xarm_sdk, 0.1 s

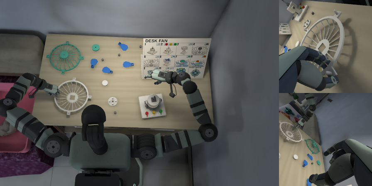R 440 -238 310, 13 36 -92, 33 86 39, 35, tips 12 7 105, 13 72 105, 5 37 63, -9 33 56. L 442 352 41, 0 7 -100, 4 100 7, 23, tips 13 -18 104, 20 -54 105, 5 -54 105, -8 -34 55. Base. Camera -136 -117 1580, 37 -4 -93, 1 -100 5
right.set_servo_cartesian([440.2, -238.1, 309.5, 157.3, -0.2, 159.0])
right.set_gripper_position(368)
right.move_thumb(12.3, 6.8, 104.7)
right.move_index(12.6, 71.6, 105.1)
right.move_middle(5.4, 36.9, 62.5)
right.move_ring(-8.7, 33.4, 55.8)
left.set_servo_cartesian([441.9, 351.8, 40.9, 175.8, 0.1, 177.7])
left.set_gripper_position(245)
left.move_thumb(12.8, -17.9, 104.4)
left.move_index(20.2, -53.8, 105.3)
left.move_middle(5.2, -53.7, 105.5)
left.move_ring(-8.4, -33.7, 54.6)
base.move(0.0, 0.0, 0.0)

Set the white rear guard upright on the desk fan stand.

right.set_servo_cartesian([440.2, -238.0, 309.5, 157.2, -0.3, 159.1])
right.move_thumb(12.4, 7.4, 104.6)
right.move_index(12.6, 72.4, 105.7)
right.move_middle(5.4, 36.9, 62.6)
right.move_ring(-8.7, 33.9, 55.4)
left.set_gripper_position(32)
left.move_thumb(16.9, -52.3, 90.3)
left.move_index(17.2, -37.3, 99.3)
left.move_middle(4.4, -36.7, 97.4)
left.move_ring(-8.4, -33.7, 52.4)
